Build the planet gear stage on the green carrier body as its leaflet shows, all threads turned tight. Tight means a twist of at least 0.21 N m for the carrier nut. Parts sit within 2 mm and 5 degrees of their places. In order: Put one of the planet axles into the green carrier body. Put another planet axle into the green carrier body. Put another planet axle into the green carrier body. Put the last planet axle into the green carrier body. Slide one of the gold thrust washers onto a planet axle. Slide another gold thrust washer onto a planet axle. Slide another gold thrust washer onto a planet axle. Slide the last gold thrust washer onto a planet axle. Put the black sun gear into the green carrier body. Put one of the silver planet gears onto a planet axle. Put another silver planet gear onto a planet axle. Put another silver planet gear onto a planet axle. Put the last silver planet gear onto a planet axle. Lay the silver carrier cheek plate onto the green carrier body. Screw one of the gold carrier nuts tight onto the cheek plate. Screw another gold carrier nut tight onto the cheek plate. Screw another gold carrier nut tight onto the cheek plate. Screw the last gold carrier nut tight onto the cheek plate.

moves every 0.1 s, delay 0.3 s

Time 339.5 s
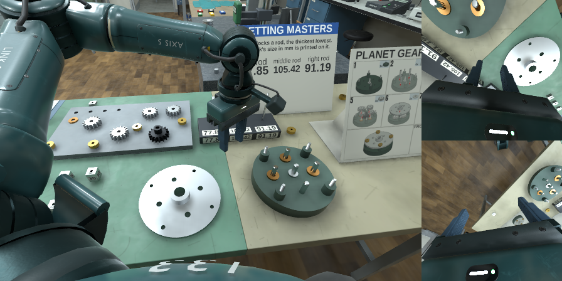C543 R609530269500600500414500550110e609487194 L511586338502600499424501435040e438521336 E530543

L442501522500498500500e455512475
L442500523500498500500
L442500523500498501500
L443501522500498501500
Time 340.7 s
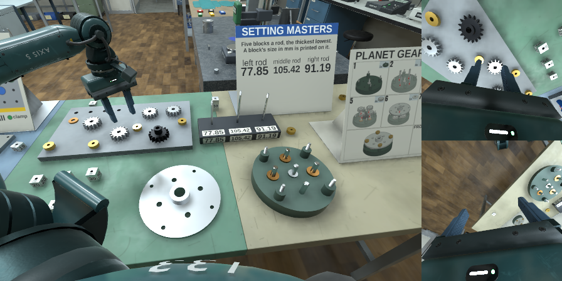C543 R609530269500600500414500550110e609487194 L436586366502600499430501429044e391539307 E530543

L443500523500498501500
L443501524500498501500
L445503523501498501500
L451506521501498501500
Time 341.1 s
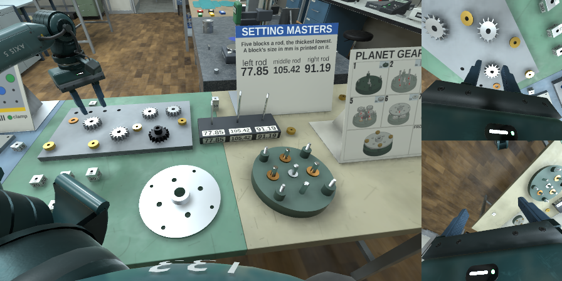C543 R609530269500600500414500550110e609487194 L412586376502600499432501427044e389540304 E530543

L460511517
Re500500501 L473517512e511494513
L485518508
L494509505
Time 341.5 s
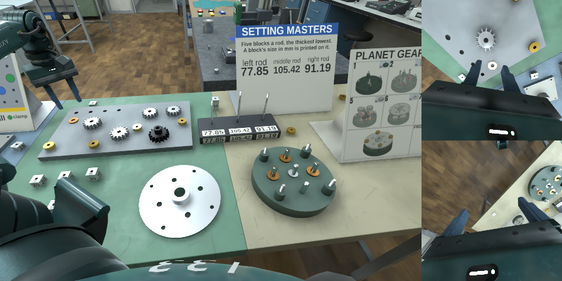C543 R609530269500600500414500550110e609487194 L389588384502600499434501425044e392538309 E530543

hold
L501500501
hold
hold
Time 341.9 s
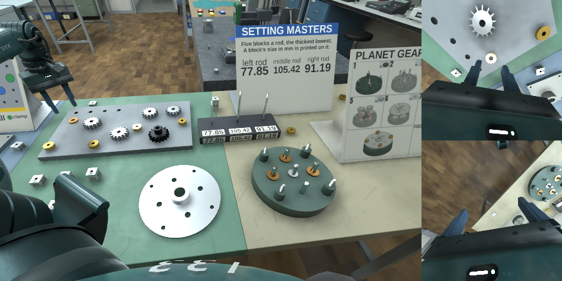C543 R609530269500600500414500550110e609487194 L383594387501600499434500425044e396537313 E530543

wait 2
L501513501
L501526501
L500531501
L499526500
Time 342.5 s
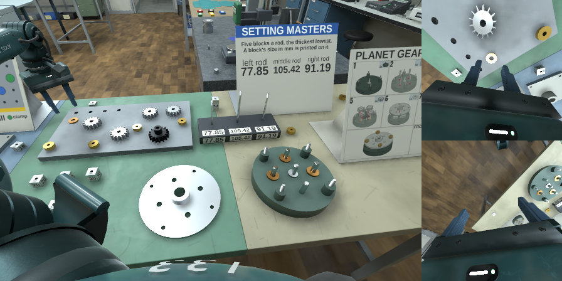C543 R609530269500600500414500550110e609487194 L383594387501600500434501425044e396537313 E530543

L499515500
L500505500500499499475
hold
L500500500500500500500
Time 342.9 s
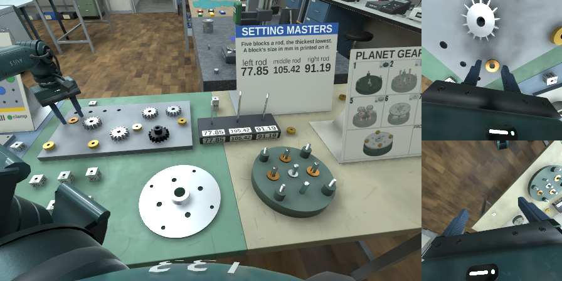C543 R609530269500600500414500550110e609487194 L383606387501600499434500425044e397539314 E530543

hold
hold
hold
L500498500
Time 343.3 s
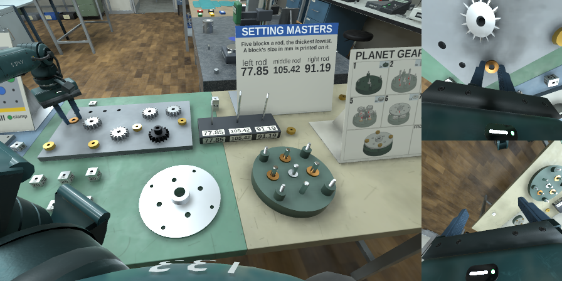C543 R609530269500600500414500550110e609487194 L383606387501600500434501425028e397539315 E530543

L500490500
L501479500
L507466497
L515459493
L530465487
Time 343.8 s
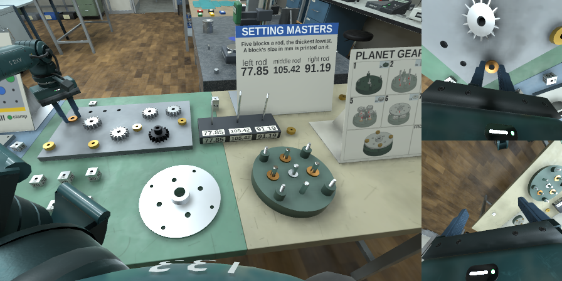C543 R609530269500600500414500550110e609487194 L383604387501600500434501425028e397539314 E530543

L544477481
L552489477
L555497476
L556501476
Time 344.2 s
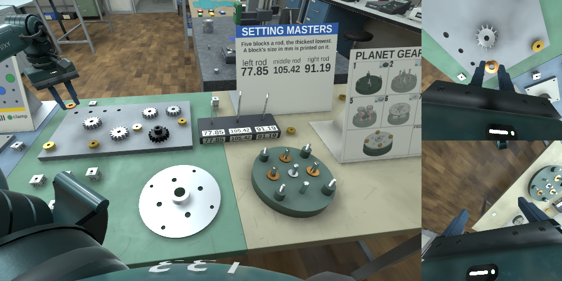C543 R609530269500600500414500550110e609487194 L393589383501600500434501425028e393538309 E530543

L556501476
L557501475499500500500
L557501475
L557501476
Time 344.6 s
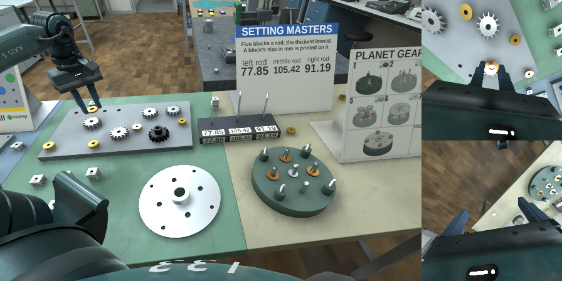C543 R609530269500600500414500550110e609487194 L416587374501600500434501425028e389540304 E530543

L556501476500500499500
L557501476
L557501476e517488519
L556501476e520484522
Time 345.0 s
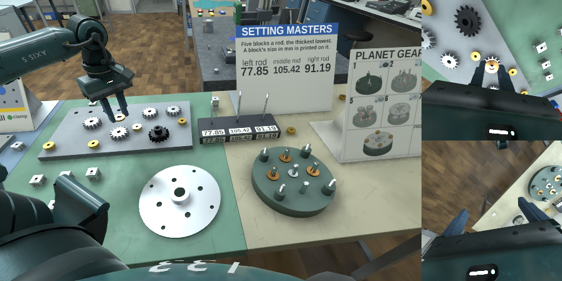C543 R609530269500600500414500550110e609487194 L439587364500600500434500425028e390539306 E530543

L556500476e525483525
L556500476e528485526
L556500476e534484527
L555501476e540484527
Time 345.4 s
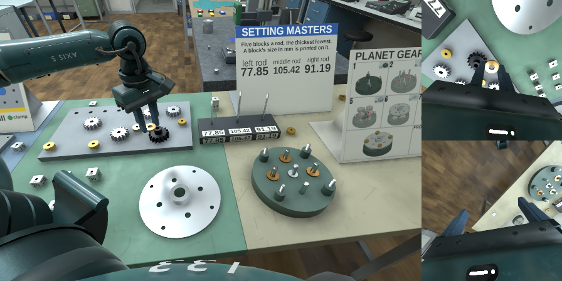C543 R609530269500600500414500550110e609487194 L463587354501600500434501425028e397535314 E530543

L555501476e542484525
L556500476e549486524
L556500477e551488521
L556500477e555488517
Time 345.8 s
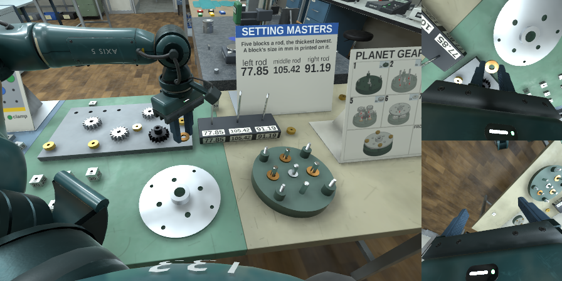C543 R609530269500600500414500550110e609487194 L487587343501600500434500425028e411528325 E530543

L555500477
L555499477
L556500477
L556500477501500500500
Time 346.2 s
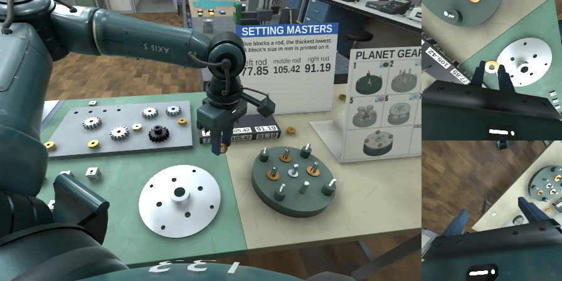C543 R609530269500600500414500550110e609487194 L511587333501600499434500425028e433522335 E530543

L556500477e559495495
L554501477e556497491
L550503479e550501489
L538509484
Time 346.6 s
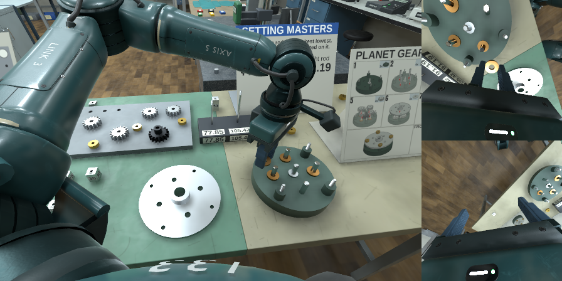C543 R609530269500600500414500550110e609487194 L535587323500600500434500425028e458520337 E530543

L524514491
L510510497
L503503500
hold
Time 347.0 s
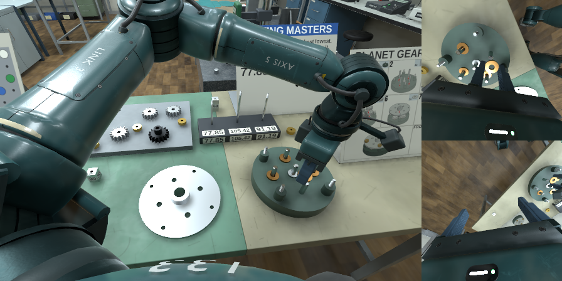C543 R609530269500600500414500550110e609487194 L553590315500600500434500425028e480520333 E530543

hold
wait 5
L500502500
L499504500499500499500
L499505500
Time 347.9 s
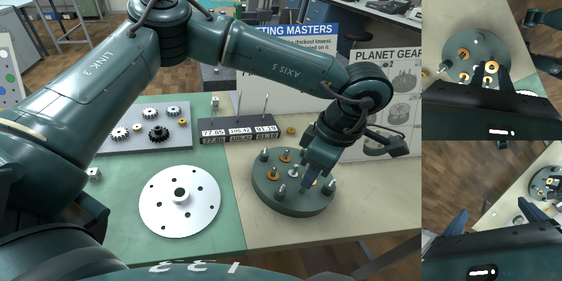C543 R609530269500600500414500550110e609487194 L555591314501600500434501425028e483522332 E530543

L499505501
L500505500
L500505500
L500505500
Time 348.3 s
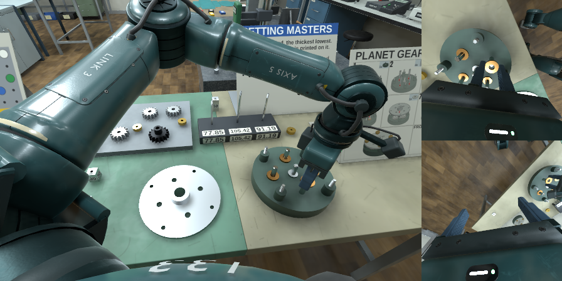C543 R609530269500600500414500550110e609487194 L555593314502600499434500425028e482523333 E530543

L500505500
L501505500
L500505500
L500506500
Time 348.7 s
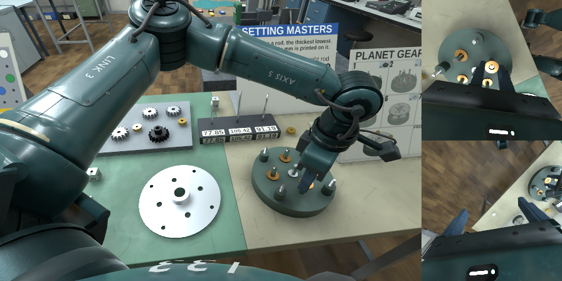C543 R609530269500600500414500550110e609487194 L555595315502600499434500425028e482524333 E530543

L500506500
L500505500
L500505500
L500505500
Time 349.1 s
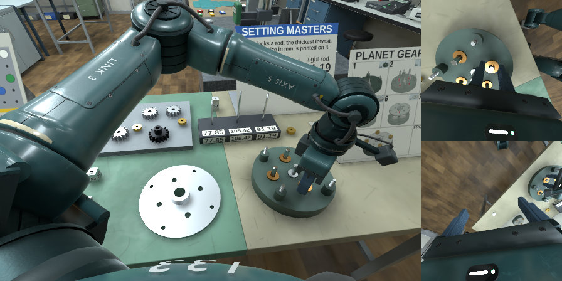C543 R609530269500600500414500550110e609487194 L555598315502600499434500425028e483525333 E530543

L500505500
L500505499
L500505499
L500505500
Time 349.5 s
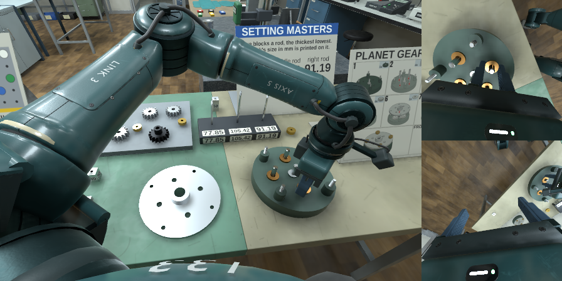C543 R609530269500600500414500550110e609487194 L555600315502600499434500425028e483526333 E530543

L500505500
L500505500
L500505500
L500504500
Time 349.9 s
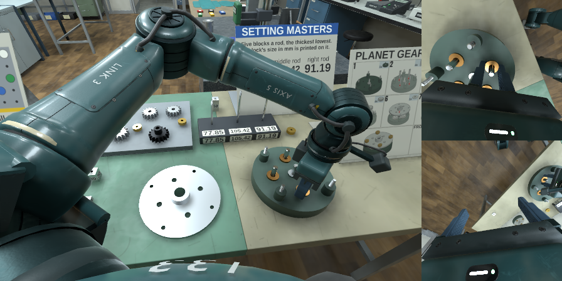C543 R609530269500600500414500550110e609487194 L555602314502600499434500425028e483527333 E530543

hold
L500500500
hold
hold
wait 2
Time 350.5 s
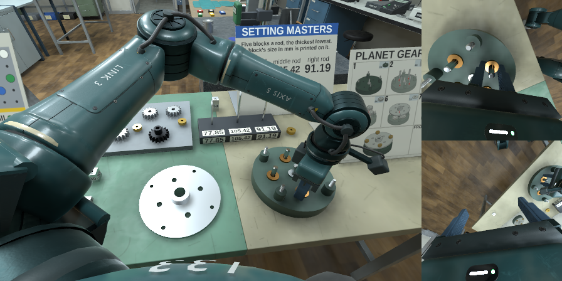C543 R609530269500600500414500550110e609487194 L555603314502600499434500425028e484528333 E530543

hold
L500500500500500500512
hold
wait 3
L500494500
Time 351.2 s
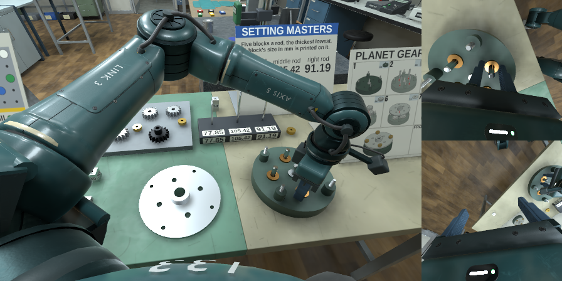C543 R609530269500600500414500550110e609487194 L555603314502600499434500425037e484528333 E530543

L500485500
L500476500
L500472500
L491472506
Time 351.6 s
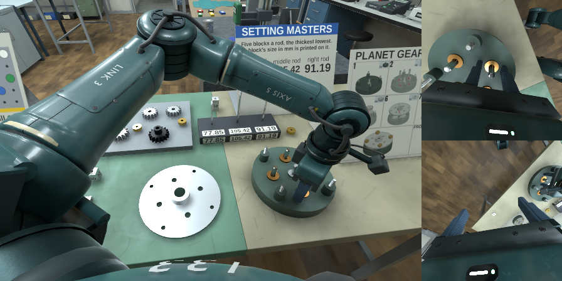C543 R609530269500600500414500550110e609487194 L555602314502600499434500425040e483528333 E530543

L477474513
L463481521
L454491526
L450497528
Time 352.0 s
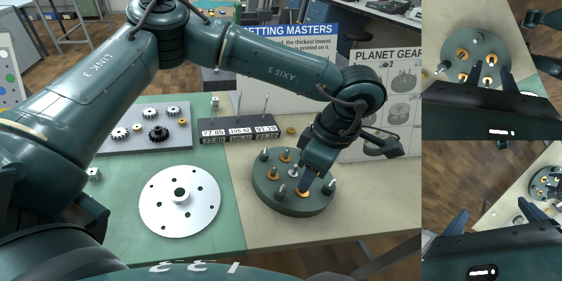C543 R609530269500600500414500550110e609487194 L554591315502600499434501425040e480523333 E530543

L449500528500500501497e447500504
L449500528e447501500
L450500528e448504497
L449501528e449507494
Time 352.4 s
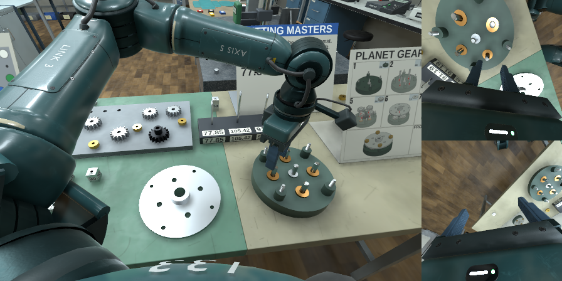C543 R609530269500600500414500550110e609487194 L535586325502600499434501425040e460521337 E530543

L449501528e450506490
L450500528
L450500528
L450500528
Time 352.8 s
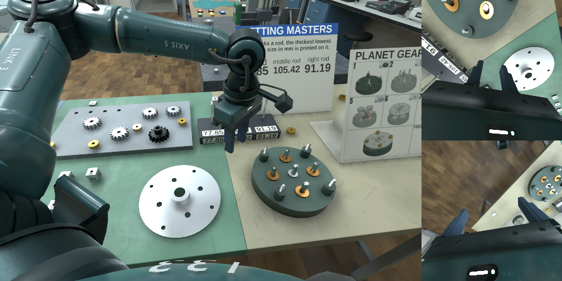C543 R609530269500600500414500550110e609487194 L514586338502600499434501425037e438522336 E530543

L449500528
L449501528
L450502528
L454505526
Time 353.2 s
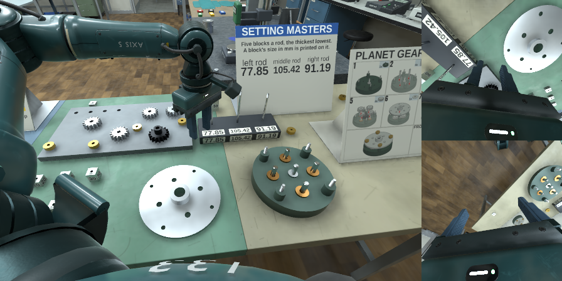C543 R609530269500600500414500550110e609487194 L492586350502600500434501425037e418526330 E530543

L459508523e483505487
L470513517
L481518511500500500500
L491517505
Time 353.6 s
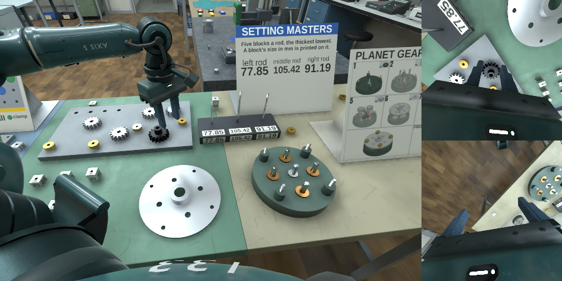C543 R609530269500600500414500550110e609487194 L471587361502600500434501425037e406532322 E530543

L497508502
hold
hold
L500500500
